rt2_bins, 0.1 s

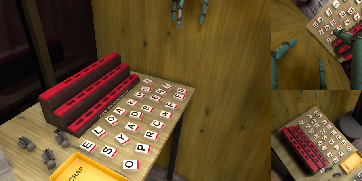R 575 -228 334, 0 0 -100, 0 100 0, 128. Base. Camera 323 637 571, 41 -72 -55, -87 -50 0

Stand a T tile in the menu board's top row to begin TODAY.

0 128 128 125 128 128 128 0 128 128 128
